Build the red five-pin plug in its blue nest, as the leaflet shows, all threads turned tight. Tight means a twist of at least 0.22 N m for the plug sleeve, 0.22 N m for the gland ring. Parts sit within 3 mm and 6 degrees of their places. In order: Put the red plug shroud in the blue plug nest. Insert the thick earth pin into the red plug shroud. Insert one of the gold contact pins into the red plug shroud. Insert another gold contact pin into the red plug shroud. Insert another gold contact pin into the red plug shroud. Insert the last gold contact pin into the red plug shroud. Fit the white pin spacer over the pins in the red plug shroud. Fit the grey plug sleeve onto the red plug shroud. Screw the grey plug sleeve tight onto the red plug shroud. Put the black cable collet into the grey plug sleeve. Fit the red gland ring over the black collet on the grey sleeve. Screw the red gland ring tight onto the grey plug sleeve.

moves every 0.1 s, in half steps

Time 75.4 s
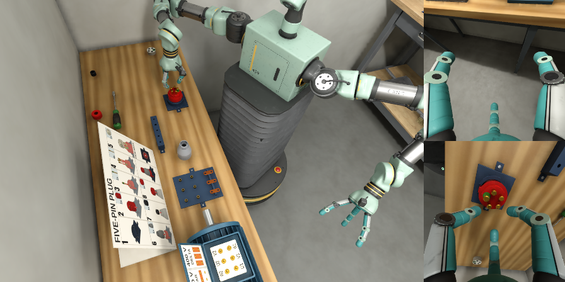C557 R462720476492600497401492487059t500462647i532518647m468518646e455667544 L628731315447565445417476550142t500582647i571459647m429459647e688638381

R429510622500498523500m493504500
R430514623502498525500
R434516622504500527500
R439520624508500531500
R440522625511500531500
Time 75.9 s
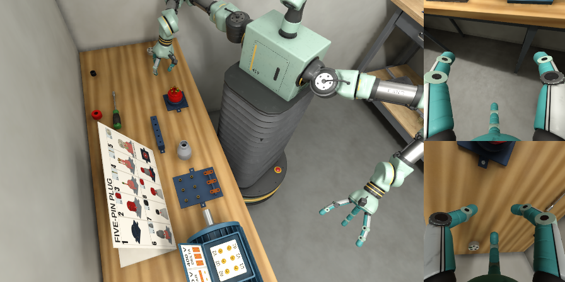C557 R449723498477597499404477486068t500458646i536521647m464521646e473663568 L628731315447565445417476550142t500582647i571459647m429459647e688638381

R444524626515500536500e591480571
R447524626518502536500e584486558
R450526627521502536500e578492549
R453526627521502530500
R457526622517502509500
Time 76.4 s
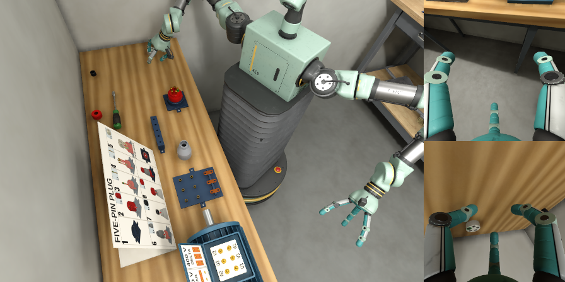C557 R436729527453587512412455482068t500458646i536521647m464521646e491660581 L628731315447565445417476550142t500582647i571459647m429459647e688639381

R461524615509502486500
R466520600499502467500e525490512
R470518584492500457500e511496506
R476514570487500455500
R481514561485500453500
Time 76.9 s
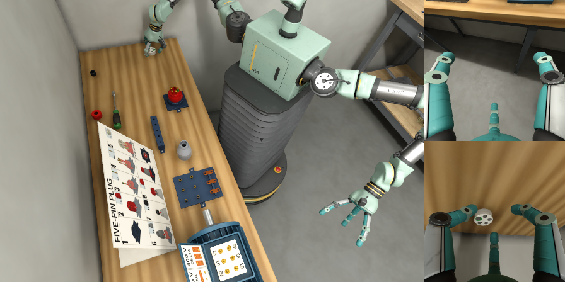C557 R430734546475596510404477483068t500458646i536521647m464521646e496658583 L628731315447565445417476550142t500582647i571459647m429459647e688638381

R484512555484500457500
R485510548485500462500
R488512545485498470500
R489512541490498479500
R495508530495500489500
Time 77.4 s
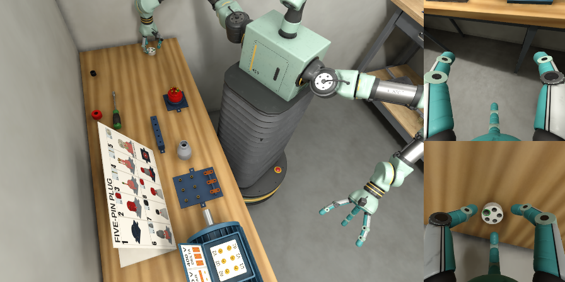C557 R428736554498600501401498484068t500458646i536521647m464521646e491658581 L628731315447565445417476550142t500582647i571459647m429459647e688639381

R498504516
hold
R501498501500500500500
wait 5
R503498497
hold
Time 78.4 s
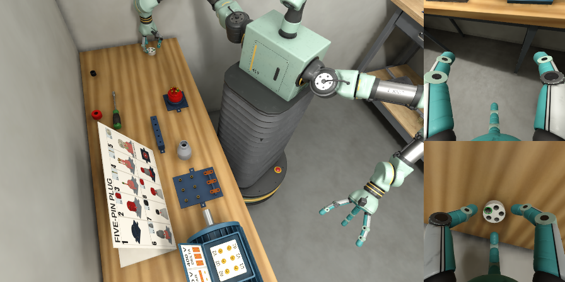C557 R428737556500600500401500484068t500458646i536521647m464521646e490658580 L628731315447565445417476550142t500582647i571459647m429459647e688639381

hold
hold
hold
R501508504t500505500i496498500m504498500
R501520504
R501530504t500505500i496498500m504498500
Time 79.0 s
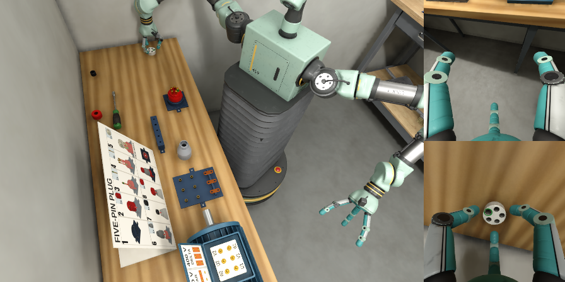C557 R428739556500600500401500485061t500462646i533519647m467519646e490659580 L628731315447565445417476550142t500582647i571459647m429459647e688639381

R501532501t500501500i499499500m501500500
R500528500t500504499i495497499m505497499e496514499
R500520500t500502500i497498500m502499500e496514499
Rt500504499i495497499m505497499e496510499
Rt500500501i500500501m500500501
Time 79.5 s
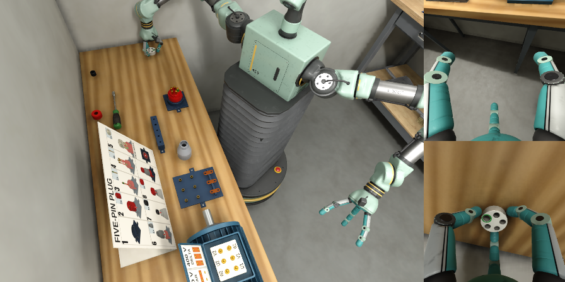C557 R428744556500600500401500484051t500466646i529517646m471517646e489661580 L628731315447565445417476550142t500582647i571459647m429459647e688639381

hold
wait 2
R501498501500498500500t500505500i495497500m504498500
Rt500506500m505497500
R501498501499496499500t500506500i494497500
R504496499i497498500m505497500
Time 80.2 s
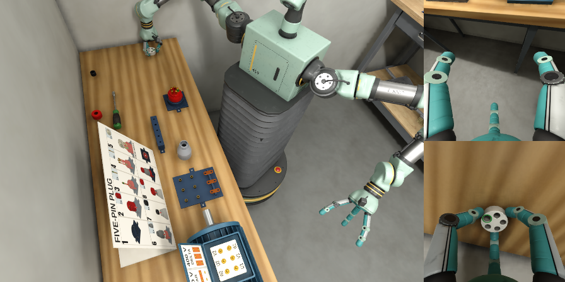C557 R428744556500600500401500483045t500470647i526515648m473516647e489661580 L628731315447565445417476550142t500582647i571459647m429459647e688639381

R507482490500496500500t500504498i494496497m505497498
R512466478t500510496i487492494m512493495
R523452452500496500500t500516494i480488491m519489492
R537446426499494501500t500517494i480488491m520489491
R545446403t500516494
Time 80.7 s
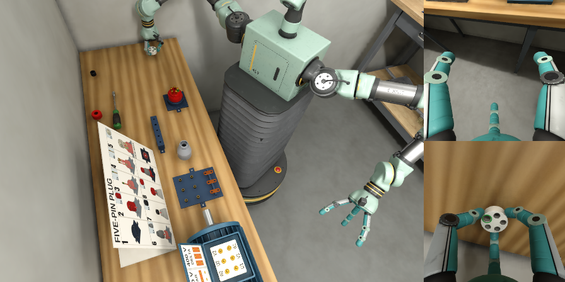C557 R431737548500600500402500480042t500471646i525514647m475514646e490659580 L628731315447565445417476550142t500582647i571459647m429459647e688639381

R551448392500494500500e493494496
R553452388500494500500m519489491
R553456385499492499500
R553460385499490499500
R556462385499490499500
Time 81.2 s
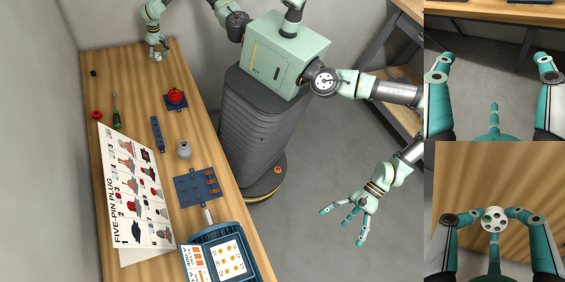C557 R442728525500600500403500475042t500471646i525514647m475514646e487657578 L628731315447565445417476550142t500582647i571459647m429459647e688638381

R556464385500490500500
R556466385500492500500e441520459
R554468383500492500500
R554468383499492499500
R554470383499492499500
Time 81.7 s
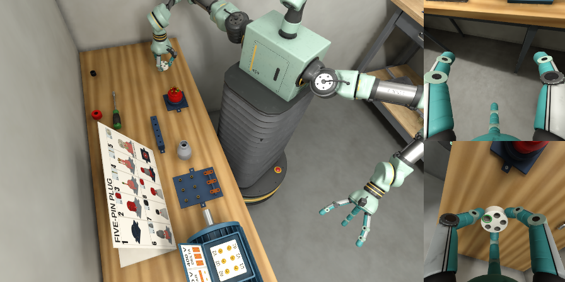C557 R453721500500600500405500469042t500471646i525514647m475514646e475661569 L628731315448565445417476550142t500582647i571459647m429459647e688639381

R556472382499492499500
R556478382500492500500
R556482382500492500500
R553488391e421532376
R547496402500496500500
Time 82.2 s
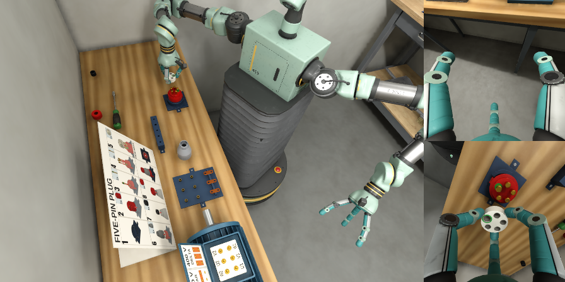C557 R464718476500600500407500464042t500471646i525514647m475514646e457670547 L628731315448565445417476550142t500582647i571459647m429459647e688639381

R537506426
R525514451500498500500
R515514475499498499500
hold
hold
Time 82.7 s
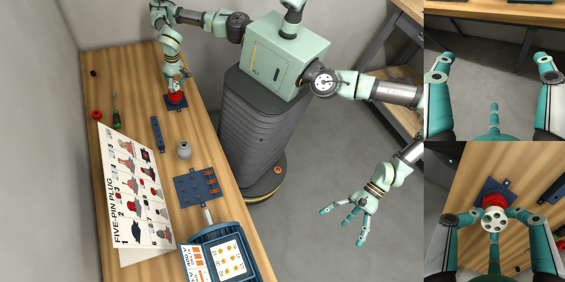C557 R468720468500600500407500463042t500471646i525514647m475514646e451673535 L628731315447565445417476550142t500582647i571459647m429459647e688639382

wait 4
R500498503
hold
hold
R497500503
R497506503500498503500
R497510503
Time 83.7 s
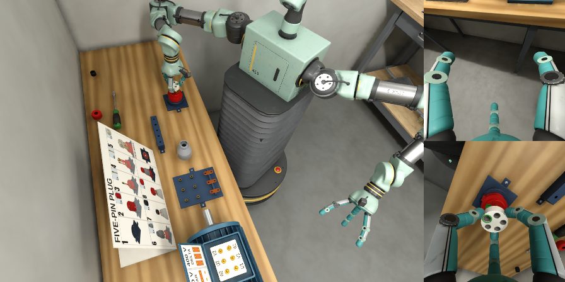C557 R468720468500600500407500462042t500471646i525514647m475514646e451673535 L628731315447565445417476550142t500582647i571459647m429459647e688639382

R500512503
R500512503500500500500
R500512503
R500512503
R500512503
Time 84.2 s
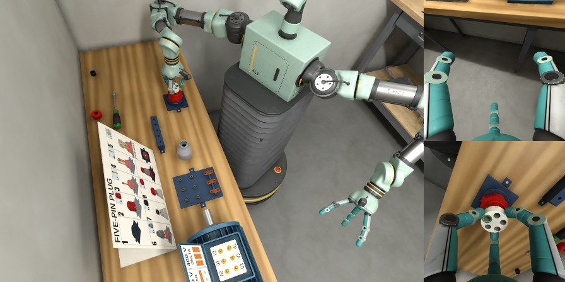C557 R467724468500600500408500462042t500471646i525514647m475514646e451674535 L628731315447565445417476550142t500582647i571459647m429459647e688639382

R500512503
R500512503
R500512503
R501512501
R501510501
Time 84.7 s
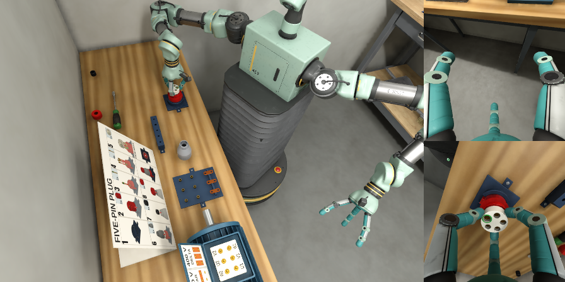C557 R468727468500600500408500462042t500471646i525514647m475514646e451676536 L628731315447565445417476550142t500582647i571459647m429459647e688639382

hold
R499502501
hold
hold
R500498503m519490491
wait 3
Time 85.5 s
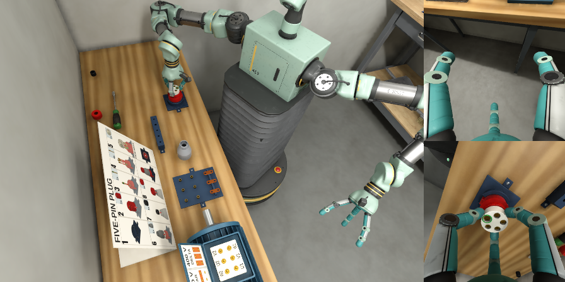C557 R467727468500600500408500462042t500471646i525514647m475514646e451676536 L628731315447565445417476550142t500582647i571459647m429459647e688639382

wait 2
R501500501t500510497i487492495m513493495
Rt500502499i497498499m503498499
Rt500499500i501500500m499500500
R500496503t500498500i502501500m498501500
R500474503t500497500i503502500m497502500
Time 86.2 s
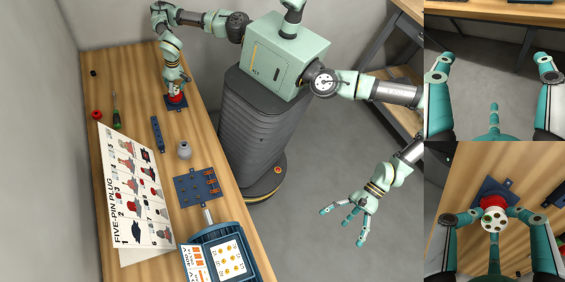C557 R468727468500600500408500462047t500469647i528516647m473516646e451676536 L628731315447565445417476550142t500582647i571459647m429459647e688639382

R500452500t500495500i505503500m496503500
R502442490499494501500t500487500i511507500m489506500
R506448475497486506500t500480500i517510500m483510500
R515464446493470513500t500484500
R521478418490454521500m491505500
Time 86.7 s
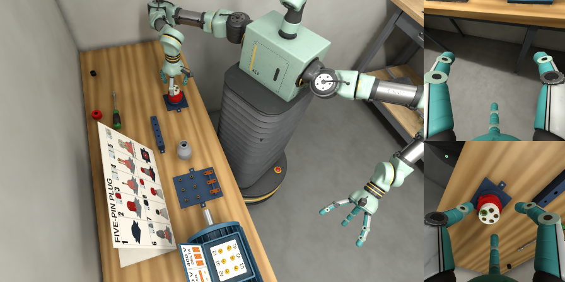C557 R468718463496600497412495453086t500448647i544525647m457525647e449672531 L628731315447565445417476550142t500582647i571459647m429459647e688639382

R526490394487438524500
R529494383487428527500e475532371
R529498383485422528500
R527500387487420529500
R526502394488420531500
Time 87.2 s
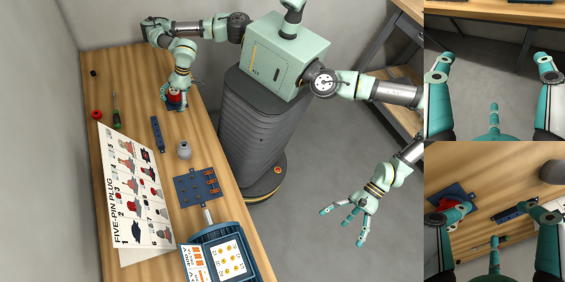C557 R473717439482597482449475417090t500447647i546526647m455526647e445677506 L628731315447565445417476550142t500582647i571459647m429459647e688639382

R524502399487420532500e511562405
R524502401487422535500e518574413
R524504401485424537500e528586417
R524504396494424534500
R523506391504424527500e534556409
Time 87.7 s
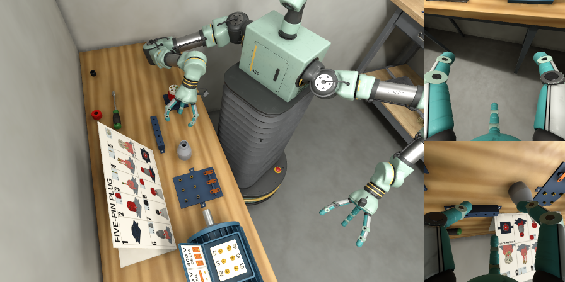C557 R478718417474589463507464407090t500447647i546526647m455526647e448691487 L628731315447565445417476550142t500582647i571459647m429459647e688639382

R520504397520434512500
R516504410535446496500
R514502425544458485500
R511500437547466480500
R509500449544474479500
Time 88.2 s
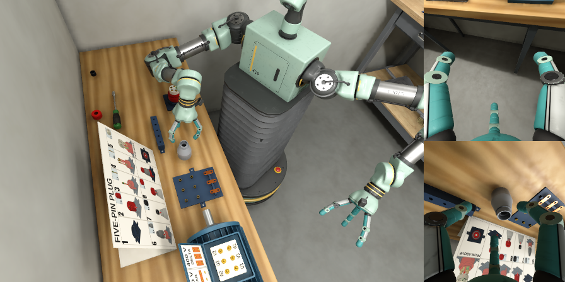C557 R482719399490598481539486409090t500447647i546526647m455526647e454690468 L628731315447565445417476550142t500582647i571459647m429459647e688638382

R506500458540480481500
R506502466533482485500e521458438
R506504469523484489500
R505502479513488493500
hold
